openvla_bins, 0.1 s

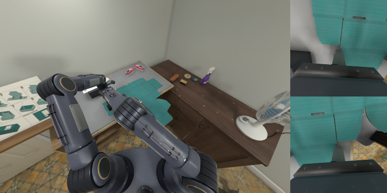R -221 125 760, 1 65 76, 59 61 -52, 0. L -320 19 845, -1 62 78, 59 63 -49, 0. Base. Head 0 50. Camera 1587, 0 -64 -77

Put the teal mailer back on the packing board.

132 133 124 128 122 121 0 129 136 121 128 122 123 0 128 128 128 128 128
